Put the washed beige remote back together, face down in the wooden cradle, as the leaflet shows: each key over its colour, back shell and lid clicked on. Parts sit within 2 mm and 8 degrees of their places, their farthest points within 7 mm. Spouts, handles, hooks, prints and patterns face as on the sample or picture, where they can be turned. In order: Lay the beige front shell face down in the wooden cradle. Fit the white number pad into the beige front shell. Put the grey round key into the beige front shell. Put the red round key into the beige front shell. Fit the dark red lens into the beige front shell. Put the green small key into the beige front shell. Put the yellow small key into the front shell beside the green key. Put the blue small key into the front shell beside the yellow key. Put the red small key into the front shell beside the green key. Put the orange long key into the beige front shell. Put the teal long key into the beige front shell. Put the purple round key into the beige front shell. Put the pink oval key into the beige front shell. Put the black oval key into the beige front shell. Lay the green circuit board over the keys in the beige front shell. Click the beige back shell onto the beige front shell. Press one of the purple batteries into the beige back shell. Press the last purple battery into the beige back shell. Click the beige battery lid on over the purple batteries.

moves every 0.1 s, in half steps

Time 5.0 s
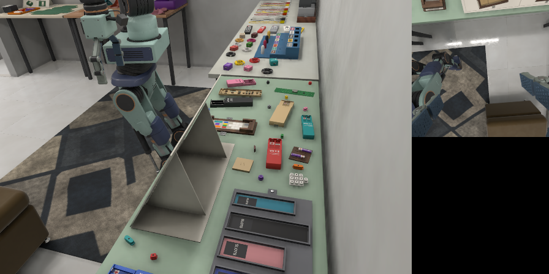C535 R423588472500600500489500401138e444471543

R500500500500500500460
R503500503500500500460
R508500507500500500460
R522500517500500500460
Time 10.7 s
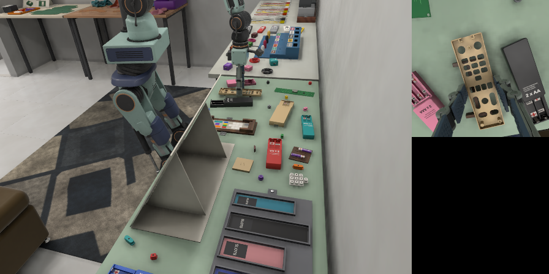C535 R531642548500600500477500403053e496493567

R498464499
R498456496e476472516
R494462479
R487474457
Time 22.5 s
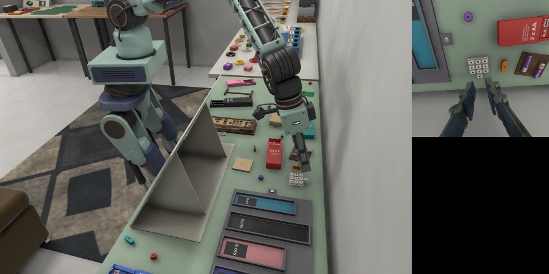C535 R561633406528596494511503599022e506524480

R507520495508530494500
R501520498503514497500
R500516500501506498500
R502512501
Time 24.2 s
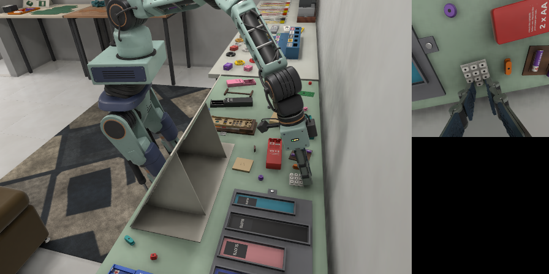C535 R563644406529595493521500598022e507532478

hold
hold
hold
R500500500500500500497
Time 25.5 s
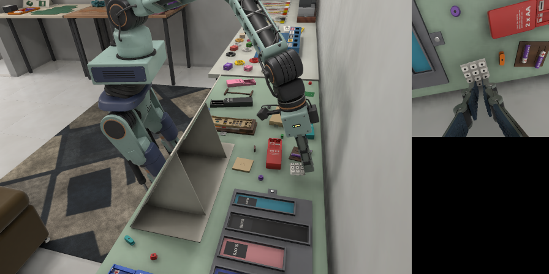C535 R563633407530595494518500598010e506524480

R478478537500458500500
R468492552500440500500
R462500562502430501500
R461502569502424501500e484476497
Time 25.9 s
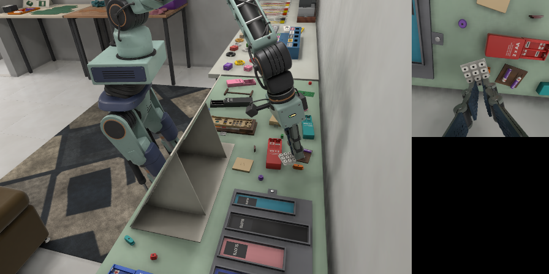C535 R556630417530595507477500597010e502516479

R459502568500422500500
R458500569502420501500
R458498569502422501500
R457500571502420501500
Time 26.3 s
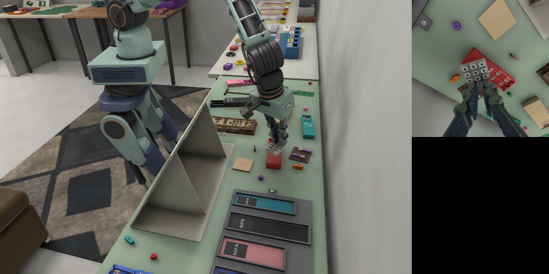C535 R548630432521595522427500569010e499511479

R457500571502420501500
R458502569502422501500
R458502569500420500500
R458500569499420502500
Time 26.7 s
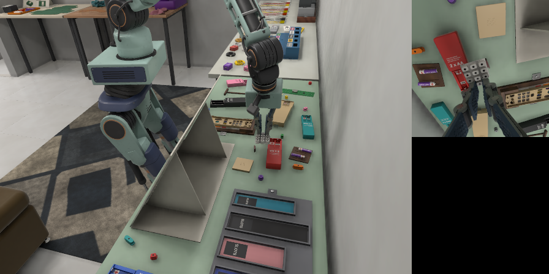C535 R538630448505595530401501516010e498506483

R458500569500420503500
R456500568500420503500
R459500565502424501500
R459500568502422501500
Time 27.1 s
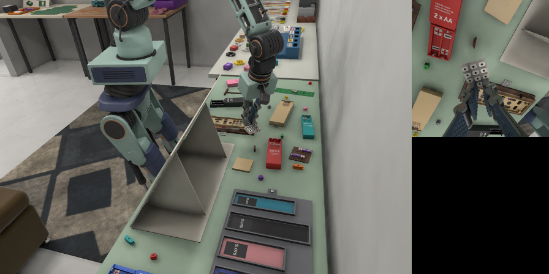C535 R529630463487595527410500457010e498500490

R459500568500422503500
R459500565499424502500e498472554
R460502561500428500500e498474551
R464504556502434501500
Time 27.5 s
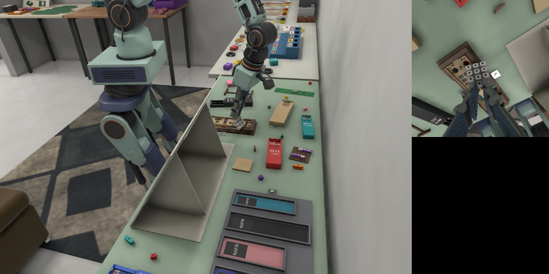C535 R520630477474595515448500414010e497494501

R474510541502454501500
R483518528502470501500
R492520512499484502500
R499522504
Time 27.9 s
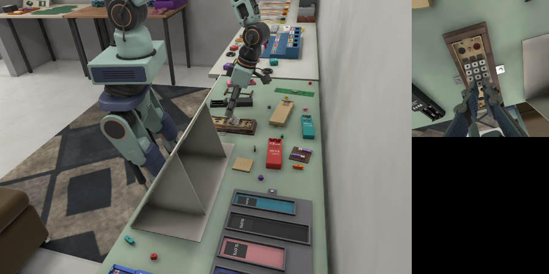C535 R516633483470595508472499404010e498493506

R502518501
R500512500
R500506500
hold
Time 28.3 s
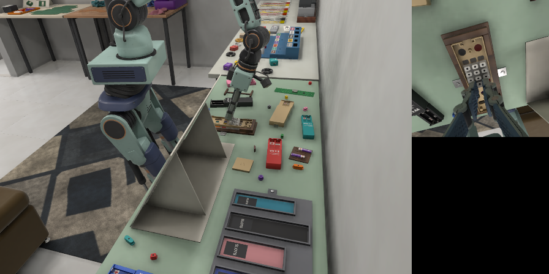C535 R516636484470595508472499404010e499495506

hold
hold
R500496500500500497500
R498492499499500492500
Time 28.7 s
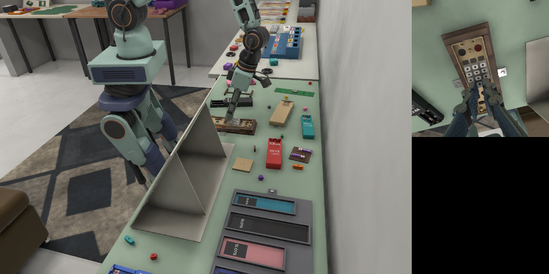C535 R516636484471595508472499404010e499494506

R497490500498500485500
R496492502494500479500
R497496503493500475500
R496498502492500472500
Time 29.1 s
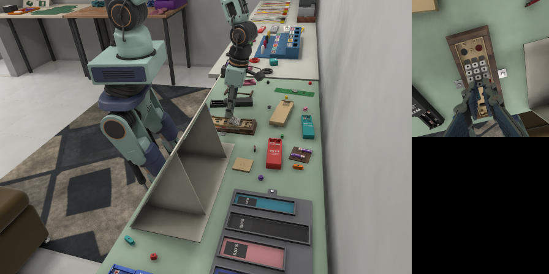C535 R515634484485599504472500404010e492488505

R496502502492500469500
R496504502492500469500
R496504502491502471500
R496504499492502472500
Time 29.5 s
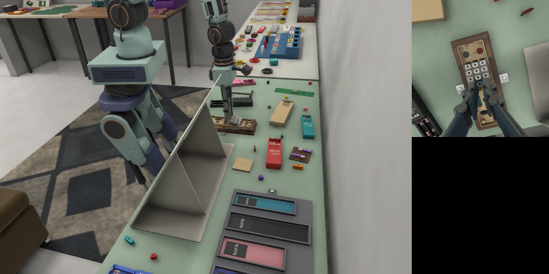C535 R514635484508600498472500404010e484482500

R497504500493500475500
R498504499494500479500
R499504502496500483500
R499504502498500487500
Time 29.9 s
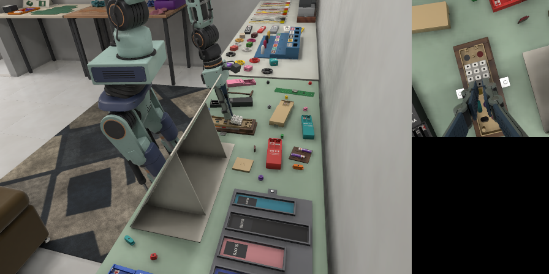C535 R514636484524597493472500404010e478482490

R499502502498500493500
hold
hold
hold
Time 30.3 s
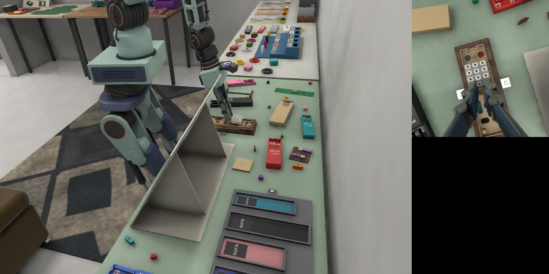C535 R513636485527596492472500404010e478483488

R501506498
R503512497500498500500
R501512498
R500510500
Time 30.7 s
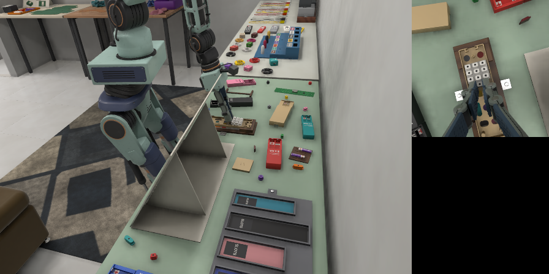C535 R514638484527596492473500404010e479484487

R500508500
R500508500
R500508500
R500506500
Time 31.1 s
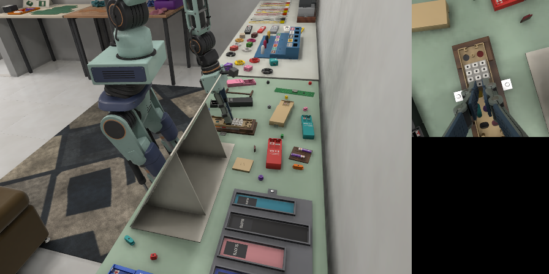C535 R514640484527596492473500404010e480486485

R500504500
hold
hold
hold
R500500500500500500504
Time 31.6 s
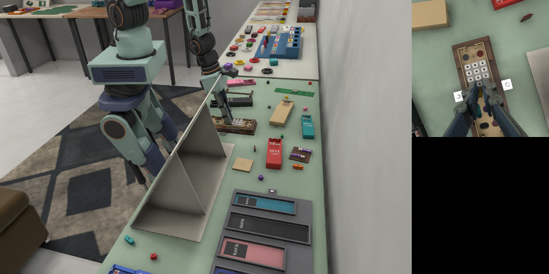C535 R514641484527596492473500404010e481487485

hold
hold
hold
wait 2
R500492500
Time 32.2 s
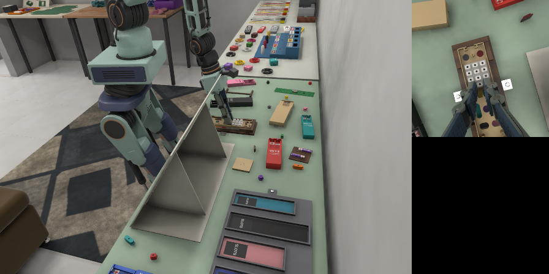C535 R514641484527596492472500404015e481487485

R500482500
R500470500
R503466503
R516470512500498503500
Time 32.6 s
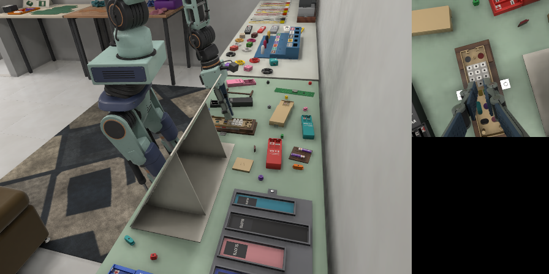C535 R514635484527596492473500404015e477482489

R533478523502496507500
R555490537502496510500
R574496549502494513500
R588500561502490515500
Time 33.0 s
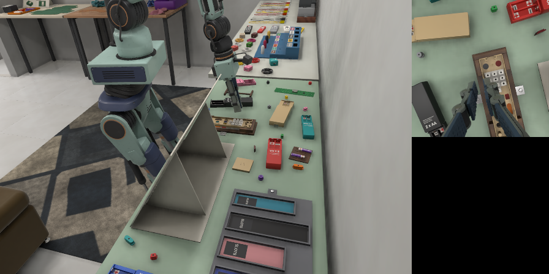C535 R525632492521598495476500403015e483480504

R598500567503490518500
R603500571503490518500
R601502573503488518500
R592506565504490517500
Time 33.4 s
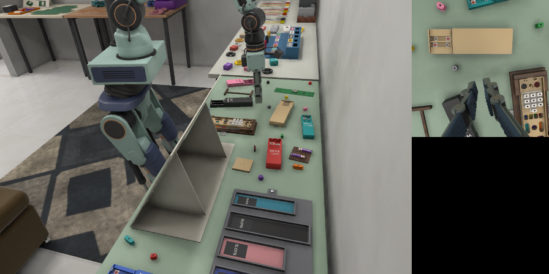C535 R547632506507600498484499401015e496489525

R576512553502492513500
R551516536502494507500
R527518521503496503500
R510516506
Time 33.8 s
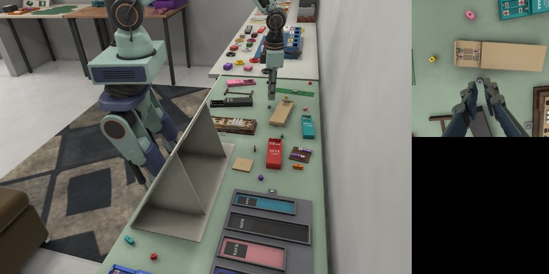C535 R559635515499600500489500401015e504498530

R503512500
hold
hold
R500504500500500500509
